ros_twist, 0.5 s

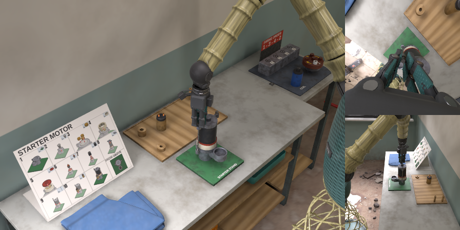R 659 -192 242, 0 0 -100, -27 -96 0, 14. Camera 689 1177 1358, 4 -78 -62, -100 -5 0

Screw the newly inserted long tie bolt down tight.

twist: {linear: {x: 0.001, y: 0.000, z: 0.000}, angular: {x: 0.00, y: 0.00, z: -0.05}}
gripper: {position: 0.000}
